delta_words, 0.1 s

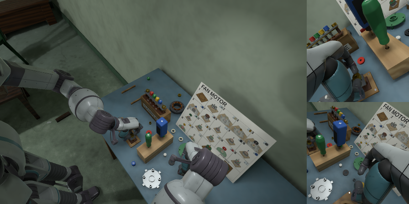R 102 798 298, -29 95 -10, 31 20 93, 8, tips 24 38 133, 26 78 136, 9 54 92. L -130 936 510, 0 100 1, -80 1 -60, 7, tips 24 -38 133, 27 -74 135, 9 -56 78. Base. Camera 999, -1 79 62, 100 2 0

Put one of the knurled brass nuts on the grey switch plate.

R right 0t500499500i500500500m500500499 L down 5 close 7t500495498i501507496m500500500 B500500500
